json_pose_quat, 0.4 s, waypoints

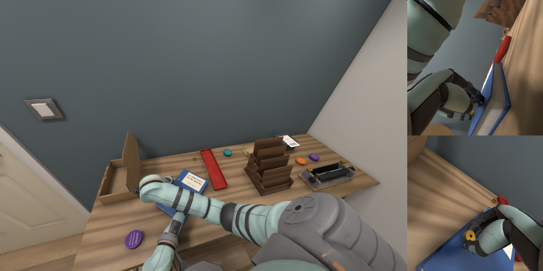R 468 -147 47, 0 0 -100, 62 -78 0, 15, tips 12 24 104, 19 53 105, 4 51 105. L 354 -143 41, 63 -29 -72, -33 73 -59, 0, tips 10 -39 103, 18 -41 105, 3 -42 106. Base. Camera 107 -52 645, 62 -49 -61, -59 -81 5
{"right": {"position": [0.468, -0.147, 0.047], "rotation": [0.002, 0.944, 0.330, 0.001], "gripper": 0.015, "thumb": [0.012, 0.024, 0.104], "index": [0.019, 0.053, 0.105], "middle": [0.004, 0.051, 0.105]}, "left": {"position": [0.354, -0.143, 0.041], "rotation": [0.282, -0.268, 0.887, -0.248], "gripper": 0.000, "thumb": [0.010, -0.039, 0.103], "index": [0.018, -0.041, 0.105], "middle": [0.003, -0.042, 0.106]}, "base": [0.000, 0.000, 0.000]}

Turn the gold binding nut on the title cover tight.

{"right": {"position": [0.469, -0.147, 0.046], "rotation": [-0.001, 0.797, 0.604, -0.002], "gripper": 0.022, "thumb": [0.012, 0.022, 0.104], "index": [0.020, 0.056, 0.105], "middle": [0.004, 0.054, 0.105]}, "left": {"position": [0.354, -0.142, 0.037], "rotation": [0.281, -0.268, 0.888, -0.245], "thumb": [0.013, -0.041, 0.102], "index": [0.017, -0.035, 0.103], "middle": [0.004, -0.037, 0.104]}}
